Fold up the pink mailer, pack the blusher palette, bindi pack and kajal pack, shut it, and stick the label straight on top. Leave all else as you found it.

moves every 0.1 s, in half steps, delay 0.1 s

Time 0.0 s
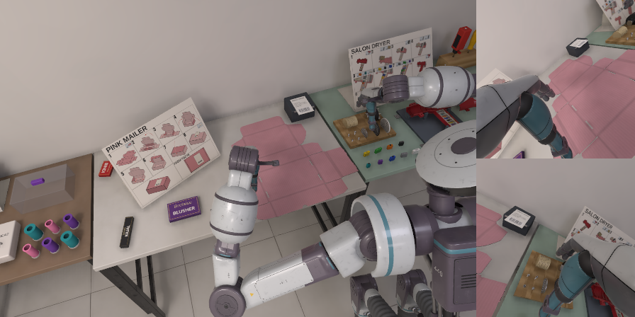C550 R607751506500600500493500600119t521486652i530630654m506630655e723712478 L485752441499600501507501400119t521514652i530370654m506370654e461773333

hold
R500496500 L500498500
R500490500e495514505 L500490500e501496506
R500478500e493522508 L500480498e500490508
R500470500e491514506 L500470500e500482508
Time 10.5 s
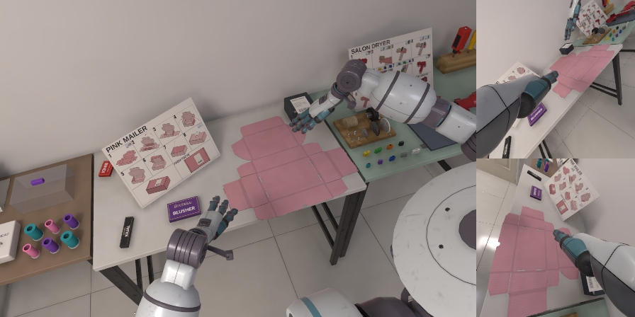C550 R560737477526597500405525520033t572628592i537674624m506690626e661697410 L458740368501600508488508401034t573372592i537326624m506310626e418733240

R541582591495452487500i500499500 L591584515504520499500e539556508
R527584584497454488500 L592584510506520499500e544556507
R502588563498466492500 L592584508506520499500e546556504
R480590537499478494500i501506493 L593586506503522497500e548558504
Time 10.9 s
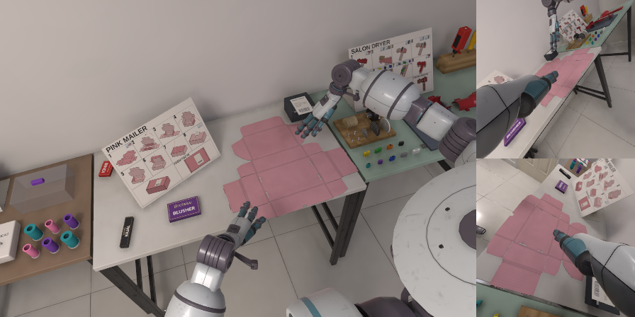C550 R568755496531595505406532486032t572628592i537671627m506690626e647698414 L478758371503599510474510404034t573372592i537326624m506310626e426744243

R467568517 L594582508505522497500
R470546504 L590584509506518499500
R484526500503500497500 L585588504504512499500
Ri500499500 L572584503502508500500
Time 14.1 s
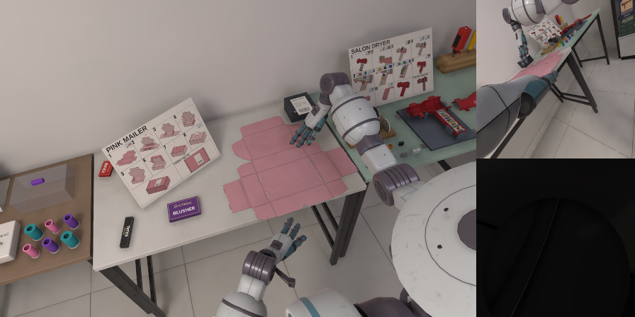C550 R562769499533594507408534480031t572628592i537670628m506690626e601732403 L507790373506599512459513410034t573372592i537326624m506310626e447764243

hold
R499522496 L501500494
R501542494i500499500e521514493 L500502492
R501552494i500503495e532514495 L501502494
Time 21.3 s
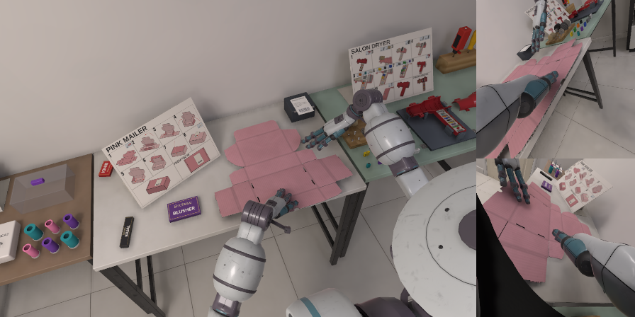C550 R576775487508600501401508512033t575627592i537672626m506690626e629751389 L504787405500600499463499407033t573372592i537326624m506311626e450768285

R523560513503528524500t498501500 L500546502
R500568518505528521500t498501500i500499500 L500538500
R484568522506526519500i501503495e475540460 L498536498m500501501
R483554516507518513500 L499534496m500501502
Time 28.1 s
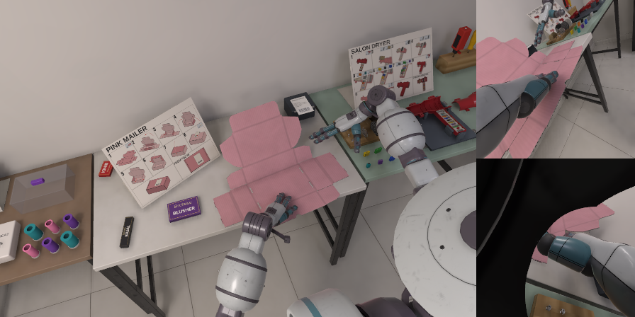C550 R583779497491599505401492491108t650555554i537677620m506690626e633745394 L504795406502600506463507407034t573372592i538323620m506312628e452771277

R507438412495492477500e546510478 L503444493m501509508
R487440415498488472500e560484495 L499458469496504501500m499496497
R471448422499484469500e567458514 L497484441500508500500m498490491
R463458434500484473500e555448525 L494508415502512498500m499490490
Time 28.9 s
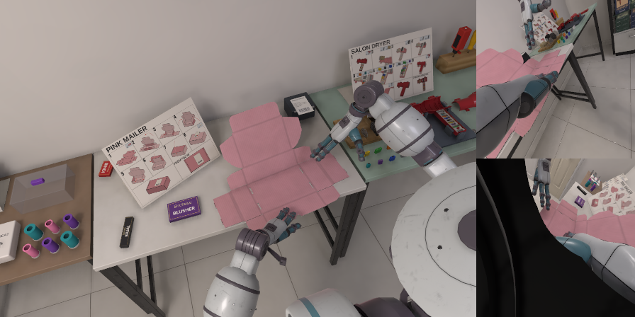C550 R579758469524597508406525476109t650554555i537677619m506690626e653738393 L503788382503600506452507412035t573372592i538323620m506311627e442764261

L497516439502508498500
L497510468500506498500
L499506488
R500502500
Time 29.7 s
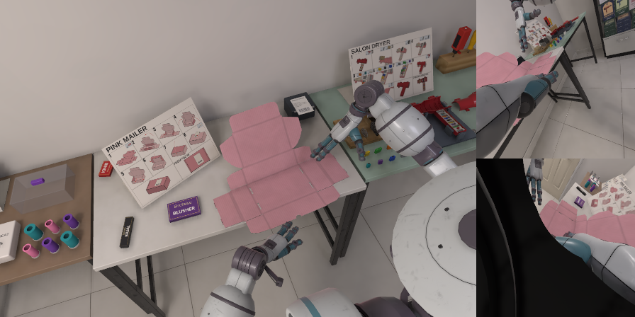C550 R580758469523597507406524476109t650554555i537677619m506690626e653738394 L502790372505600507448508415035t573372592i538323620m507311626e437757246

R500502498 L500504498
hold
hold
R502502500
hold
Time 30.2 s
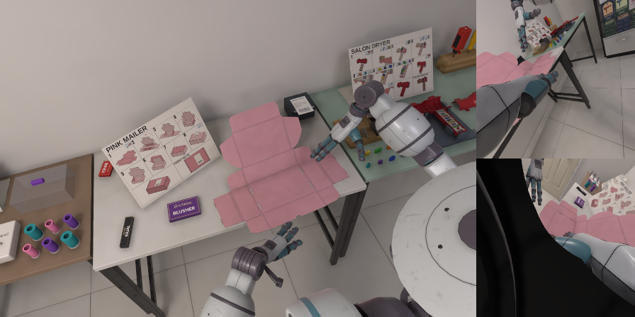C550 R580759468523597507406524476109t650554555i537677619m506690626e653738393 L502791372505600507448508415035t573372592i538323620m507311626e437757246

Rt500498503i500498503m500499501
Rt494478531i498488513m500492508
Rt471457563i495475523m500473520
Rt436447578i494465526m499454525
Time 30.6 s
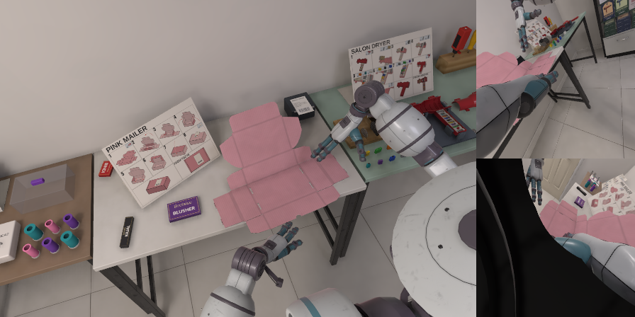C550 R580759468523597507406524476112t649548564i537674624m506687629e654738393 L502791372505600507448508415035t573372592i538323620m507311626e437757246

Rt399456563i495467520m499455518
Rt401475533i497477511
Rm500486502
hold
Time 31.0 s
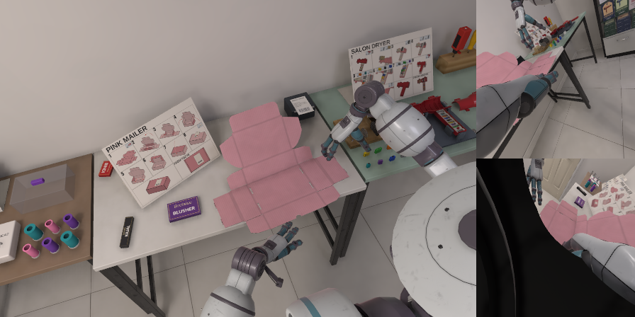C550 R580759468523597507406524476119t566491649i531637651m506639654e654738393 L502791372505600507448508415035t573372592i538323620m507311626e437757246

Rt493499499
R483504496498498502500t498504501i500492502m500496500
R451510490499496506500t499508501i500488502m500493500
R420516483500496510500t499511501i500487501m500490500
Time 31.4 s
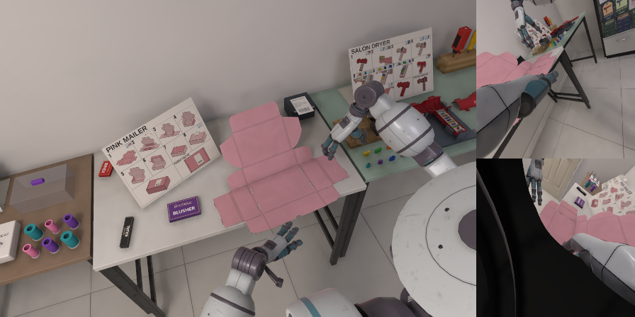C550 R579759468523597506406523476119t522488652i530628654m506629655e653738393 L502791372505600507448508415035t573372592i538323620m507311626e437757246

R401520479501496512500t500511500i500489500m500489500
R395522478501494512500t500510500i500490500m500489500
R394522476501494512500t500510500i500490500m500490500
R394520476501494514500t500511500i500489500m500490500
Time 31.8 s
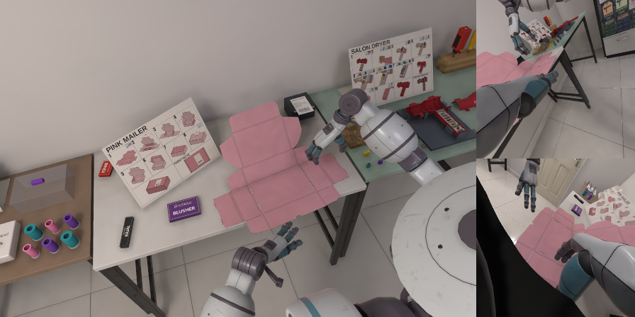C550 R559763464515599507405516472092t522502653i530611655m506616655e642743393 L502791372505600507448508415035t573372592i538323620m507311626e437757246

R394520476500494516500t500511500i500496500m500490500
R395522478499496515500t500504500i500496500m500495500 L502516500
R395528478501496512500t500503500i500497500m500495500 L506548499
R403534478502496510500t500501500i500499500m500499500 L507564503
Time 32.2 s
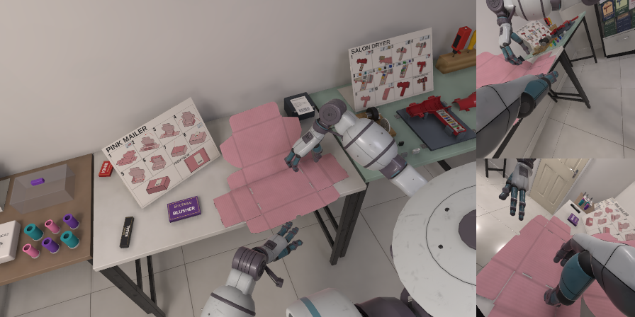C550 R539767460506600507405508469070t522513653i530603655m506605655e629747392 L502791372504600507448508415035t573372592i538323620m507311626e438757246

R414542480502498508500t500511499i500494499m500496499 L503560514e526520496
R427548483t500501500i500499500m500497500 L496538529e519520514
R435554484t500504500i500497500m500497500 L489516541
R452556488t500497500i500502500m500499500 L492492539502494500500
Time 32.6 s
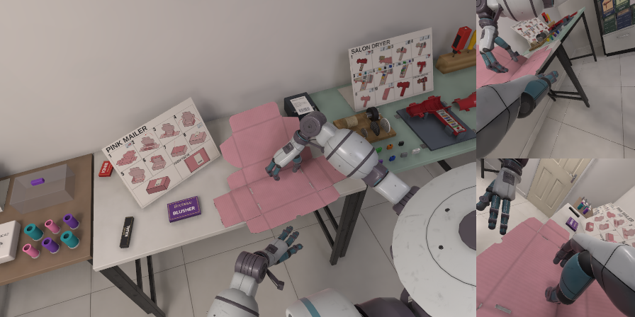C550 R517776455500600507406502467059t522519653i530598654m506601654e617750390 L503804374505600507448508415035t573372592i538323620m507311626e442761246

R476550495t500498500 L508470527500488500500
R496540499 L522450516497486503500
R504534499 L526430515491484506500
R504534499 L526422527489486506500m499497497
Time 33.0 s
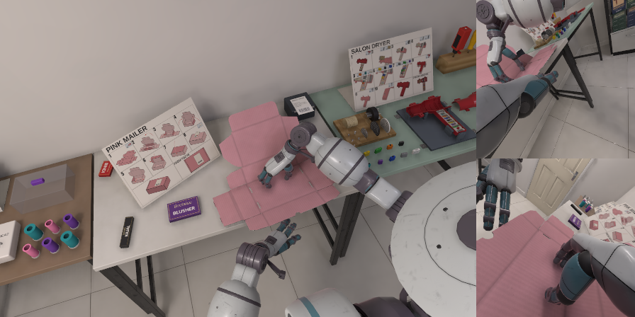C550 R510785454500600507406502467062t521517653i530598654m506600654e613753388 L503800380504600506453507412034t573372592i538323620m507312628e445765253

Ri501503501 L522424542489490506500m498495495
R502532502i502503501 L512436557489492506500m497494494
R504532501i502504501 L502448567489490505500m497496495
L493464569489492505500m497496495
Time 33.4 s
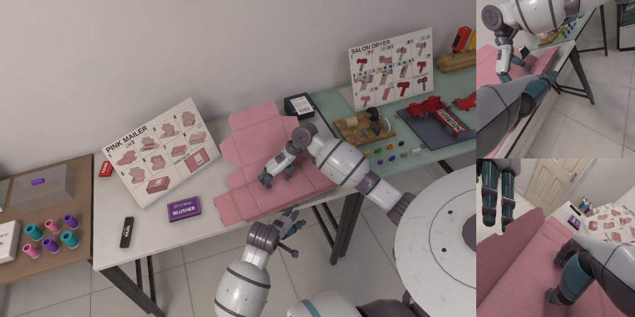C550 R510786453498600507405500468062t521516653i529597654m506600654e613753387 L508784387499600498461497408034t573372592i538323620m508312629e449768271

Ri502505502 L482480569491496504500
Ri503506502 L479498564494496501500m495494493e511498561
L481510553e512502538
Ri503507501 L485512536500498500500m495494493
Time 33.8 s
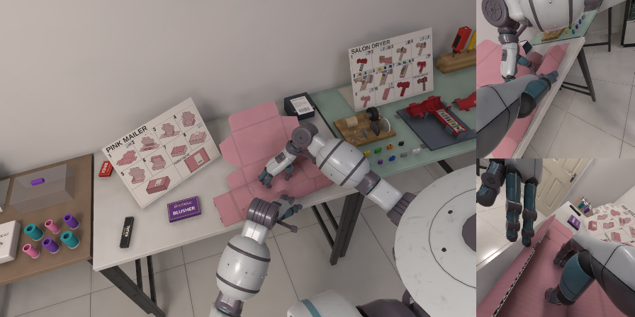C550 R510786454497600507405500468062t521516653i529597654m506600654e613753387 L506780399497599490464490407033t573372592i538323620m508314630e451768288

Ri503507501 Lm495494492
Ri503508501 L494502510m495495493
hold
Rt500499501 L501498494m496499498
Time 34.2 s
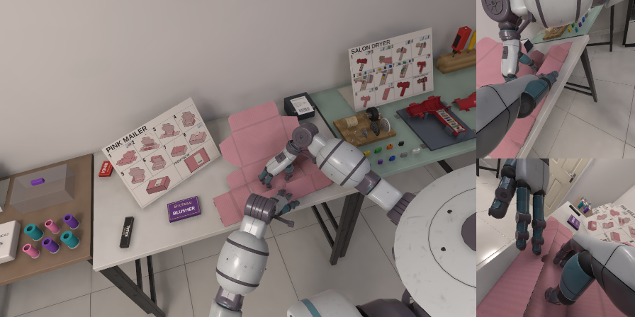C550 R510786454497600507405499468062t521517653i529598655m506600654e613753387 L504781403497599490464490407037t573372592i538323620m506308622e451768290

Ri503509501 L510492471502498500500m497499499
L514492450504500499500m498500499
Ri503509501 L513500438
L508500435500502500500m499502502
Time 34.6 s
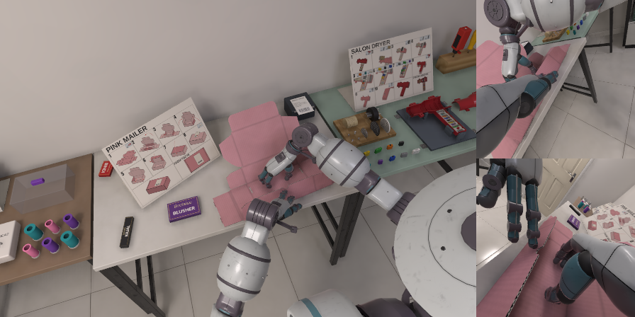C550 R510785454497600507405500468061t522517654i530598655m506600654e613753388 L507780397497600493464492407038t573372592i538323620m504305619e451769285

Ri503510501 L500494436498504500500m500501501
R504520499t500498500 L495466448494502501500m502504506
R506496499t499497500 L490432465492498502500m503503505
R513470503i503510500 L489412480490496502500
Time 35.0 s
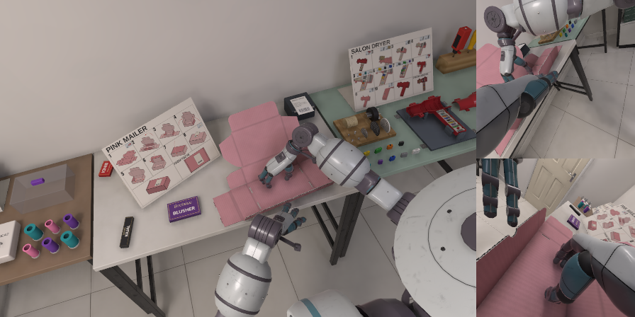C550 R510785454498600507405500468062t522517654i530599655m506600654e613753388 L507777383496600493463492408036t573372592i538323620m504308622e447768274

R525446511499504494500t500500499i501503499 L489418486490496502500
R549438518497512495500i498494499 L494444489
R573448523492518492500t500501500i497492500 L499476494e503496522
R586458530488524492500i498494500 L502496498496500501500e506502511
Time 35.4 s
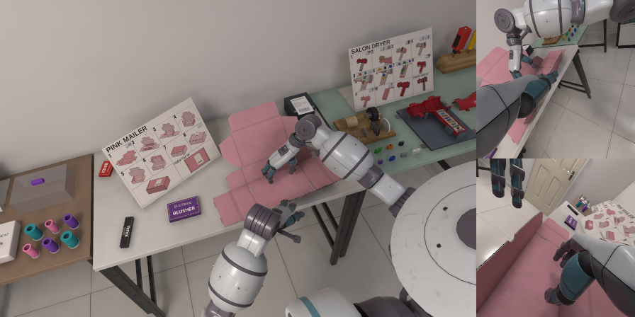C550 R516776456501600506404502471067t521516653i532606655m506600654e617751390 L505761379496599488465488407035t573372592i538323620m506310625e443764283

R587468534484530493500
R585484533482534494500
R580492529480534494500
R573494527482530494500
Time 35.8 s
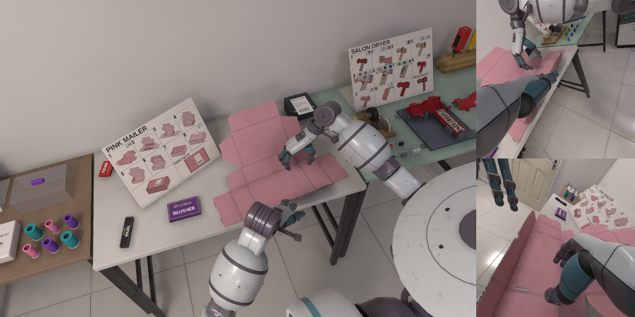C550 R534768462506600495400505492063t521516653i530600655m506600654e627748392 L506761379495599487465486407035t573372592i538323620m506310625e444764284

R565496525485528495500e524498497
R545500517489520496500 L500502500
R522504507
hold
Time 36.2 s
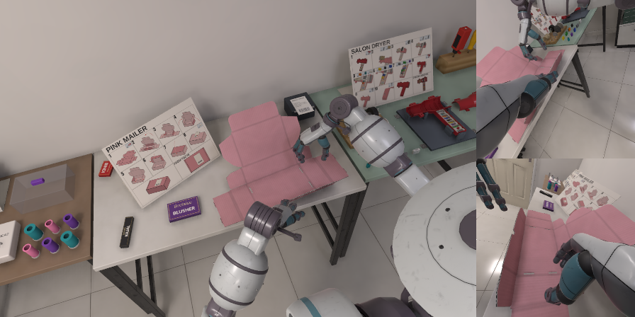C550 R548767466506598483401508511063t521516653i530600655m506600654e632747392 L506761379495599487465486407035t573372592i538323620m506310625e444764284

R500502498500500500500
R498502498
Lt503502501i500502502m500501501
Lt520520512i497512513m500509509
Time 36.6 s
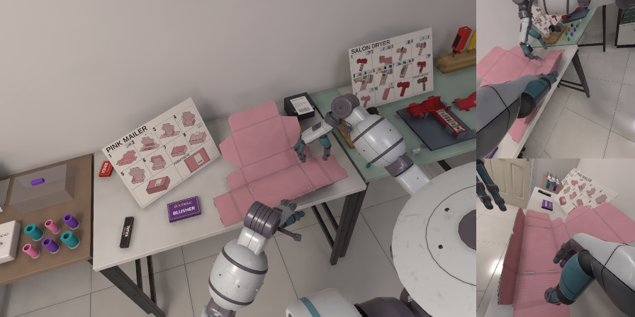C550 R548767466506598482401508512063t521516653i530600655m506600654e633747392 L505761379495599487465486407035t573372592i538323620m506310625e444764284

Lt526553534i495526523m500524519
Lt503587552i494537527m500542524
Lt452607550i495534520m500545518
Lt426591527m500529509
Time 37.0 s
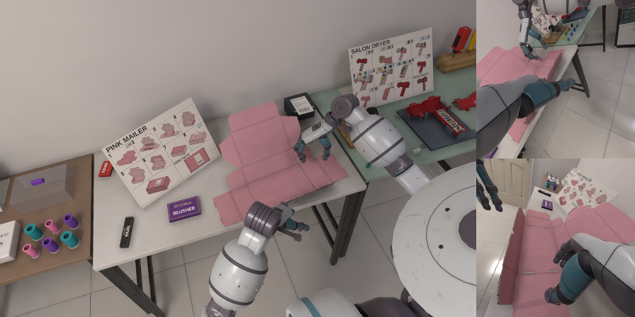C550 R548767466506598482401508512063t521516653i530600655m506600654e633747392 L505761379495599487465486407050t597406614i534342638m506328641e444764284

Lt447550507i499510504m500517503
Lt478523497
Lt490509497
R506502501497508503500t500503500i500497500m500497500 L506500511506492501500t492498500i500507501m500504500
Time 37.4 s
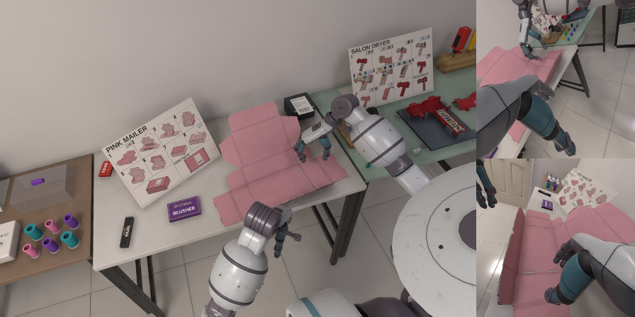C550 R548767466506598482401508512063t521516653i530600655m506600654e633747392 L505761379495599487465486407119t529509654i530370653m506369654e444764284

R518502498490524508500t500506500i500495500m500495500 L515500530516480500500t494491501i500510501m500507500
R528502496483538516500t500504500i500495500 L526502545527468500500t498488501i500512501m500510500
R536500494480544519500t500504500i500495500m500495500 L532502554533462501500t499490500i500510500m500510500
R538500494478548519500t500504500i500495500m500496500 L536502560535460501500i500510500m500510500
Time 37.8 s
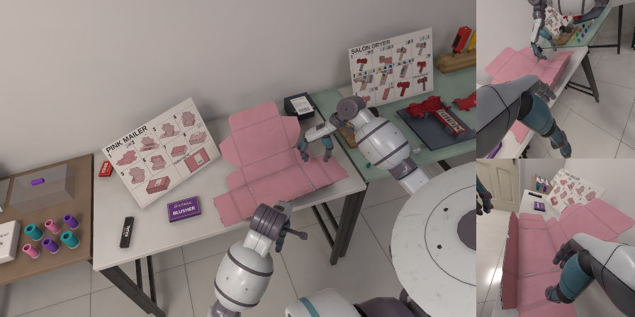C550 R551767466497597475404504526055t522520653i530596655m506595654e636751388 L508761385496600497478496403106t522505653i530381655m506377654e449768284

R539502493478548521500t500504500 L536502562537460502500i500510500m500511500
R539506491478548521500m500499500 L536502562537458502500t500499498i500511500m500511500
R541508489478548519500t500508499i500494499m500497500 L536502562537458502500t500495499i500511500m500511500
R542508487478548519500t500501500i500499500m500500501 L534506562535458502500t500492500i500511500m500511500
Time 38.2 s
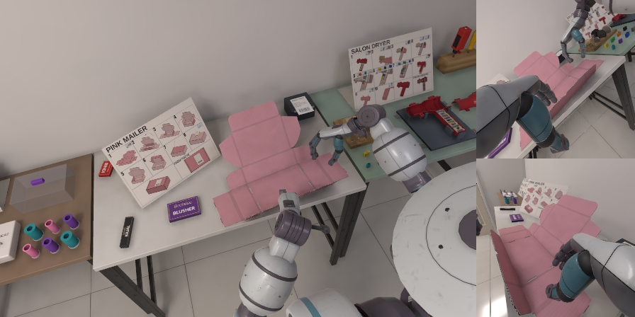C550 R558767464473590466419497558047t522524654i530591655m506592654e643760376 L515761399494598520507521402085t521498653i530394655m506391654e465777285

R545512482478548521500i500501500m500500501 L532516563533462503500t500490500i500510500m499511500
R550526468480548521500 L522530555527472502500t500489500i500506500m499511500
R559544452483544518500e522560378 L507544539515486503500t500489500i500505500m500510500
R557554444489536515500m500500499 L495540524507494503500t500489500i500505500m500505500
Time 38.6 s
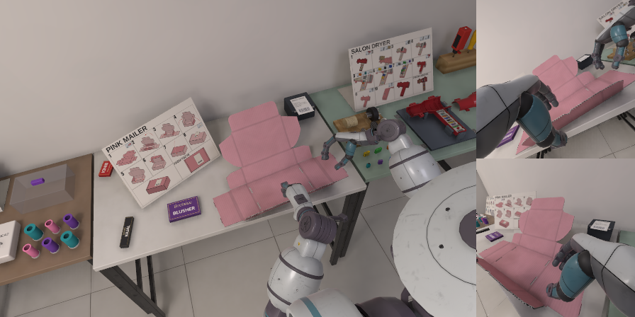C550 R567769460447578467445498583044t522526653i530590655m506591655e648770359 L521763412486591538531541414060t521486653i530407655m506405654e483784285

R546550447492526512500 L494520510t500490500m500504500
R531534464495516507500 Lt500494499i500506499m500503499
R515518482 Lt500501500i500501500m500501500
Lt500500501i500499500
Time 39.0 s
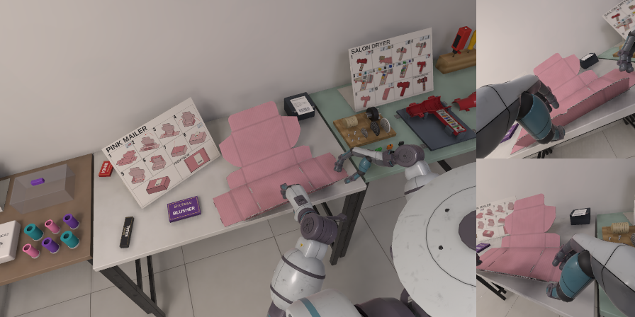C550 R576778450434571475463500593045t522526653i530591655m506591654e652779337 L520768415484590541533544416042t521474653i530413655m506412654e484784284

Lt500498500i500501500m500501500
Lt501487498i500507498m500504499
R500500500 Lt500498500i500499500m501500500
Lm500498501
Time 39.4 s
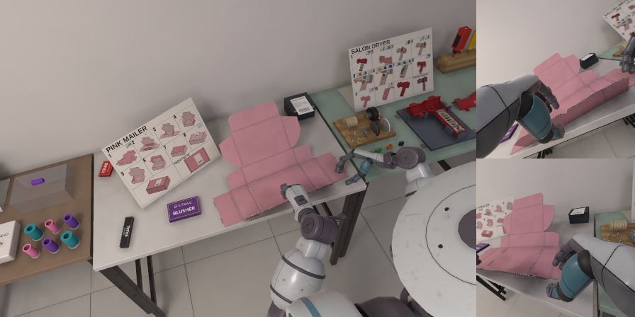C550 R577779450434571474464500593045t522526653i530591655m506591654e652779336 L520768416484590541533544416036t522471653i530415654m506413654e484784284

hold
R498500502
hold
R500500500
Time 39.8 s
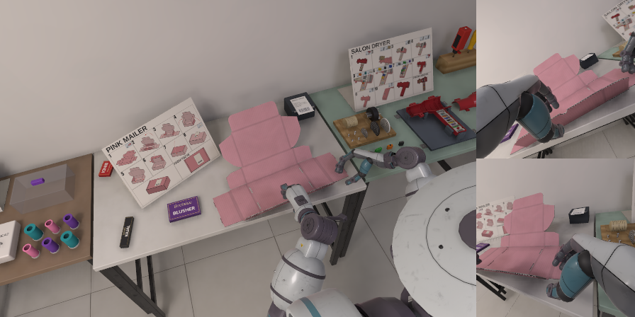C550 R577779450434571474464500593045t522526653i530591655m506591654e652779337 L520768415484590541533544416040t521472653i530412654m506412655e484784284

hold
L500502502t500497500i500501500m500503500
L498512509498500498500t500494500i500505500m500506500
L494524518
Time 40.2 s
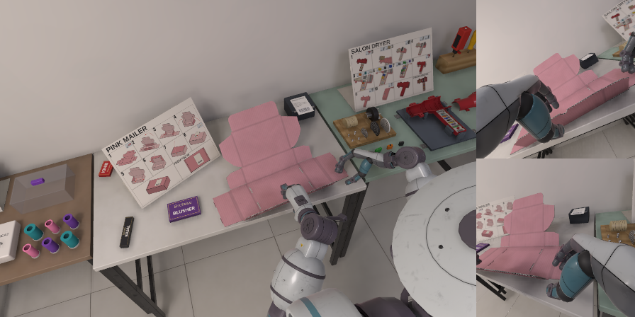C550 R577779450434571474464500593045t522526653i530591655m506591654e652779337 L520768415484590541533544416039t521472653i530412655m506412655e484784284

L491532524498500498500t500495500i500505500m500506500
L491532524496500499500t500496500i500505500m500506500e492496510
L491530523496500499500t500496500i500505500m500506500e492496510
L492526520498500498500t500495500i500505500m500506500e495498507
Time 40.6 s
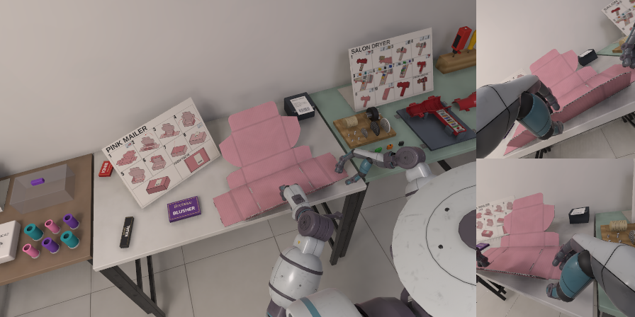C550 R577779450434571474464500593045t522526653i530591655m506591654e652779337 L519775420485591538533541415025t521465653i530419655m506420655e484784285

L494518511t500495500i500505500m500506500
Lt500495500i500505500m500506500
Lt500495500i500505500m500506499
Lt500495500i500505500m500506499
